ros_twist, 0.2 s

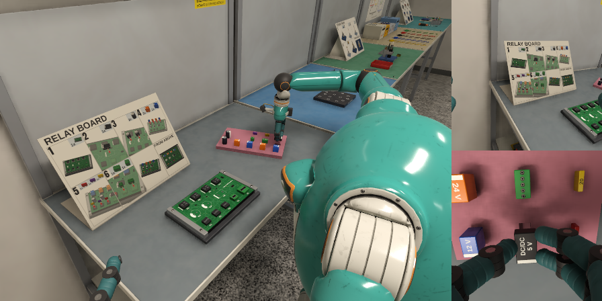R 356 -460 57, 1 -4 -100, 20 -98 4, 15, tips 0 -17 145, 12 15 146, -12 15 146. L 349 479 326, 76 -64 -7, -64 -77 6, 126, tips 0 75 145, 12 -74 147, -12 -74 147. Base. Camera 61 555 664, 40 -74 -55, -88 -47 -1

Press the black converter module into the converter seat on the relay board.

right_twist: {linear: {x: 0.000, y: 0.000, z: 0.003}, angular: {x: 0.00, y: 0.00, z: 0.00}}
right_gripper: {position: 0.001}
right_thumb: {thumb_x: 0.000, thumb_y: 0.000, thumb_z: 0.000}
right_index: {index_x: 0.000, index_y: 0.000, index_z: 0.000}
right_middle: {middle_x: 0.000, middle_y: 0.000, middle_z: 0.000}
left_twist: {linear: {x: 0.000, y: 0.000, z: 0.000}, angular: {x: 0.00, y: 0.00, z: 0.00}}
left_gripper: {position: 0.126}
left_thumb: {thumb_x: 0.000, thumb_y: 0.000, thumb_z: 0.000}
left_index: {index_x: 0.000, index_y: 0.000, index_z: 0.000}
left_middle: {middle_x: 0.000, middle_y: 0.000, middle_z: 0.000}
cmd_vel: {linear: {x: 0.000, y: 0.000}, angular: {z: 0.00}}
